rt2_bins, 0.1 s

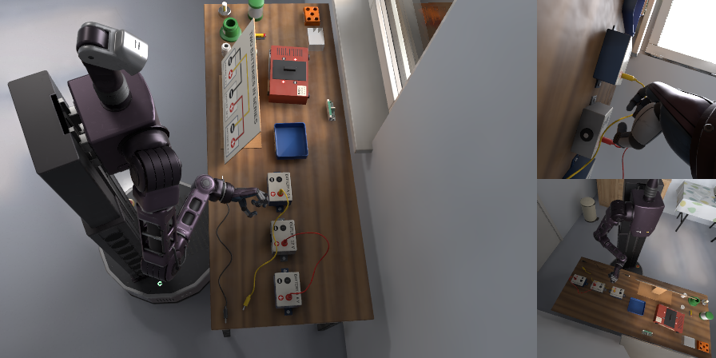R 322 -233 86, 28 -84 -46, 96 28 8, 13, tips 14 21 91, 14 58 92, 5 36 62, -8 34 55, -18 33 49. Base. Camera 57 -622 1503, 22 31 -92, 90 -43 7

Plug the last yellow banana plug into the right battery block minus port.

0 114 115 126 135 127 108 211 128 128 128 128 128 128 128 128 128 128 128 128 128 128 128 128 128 128
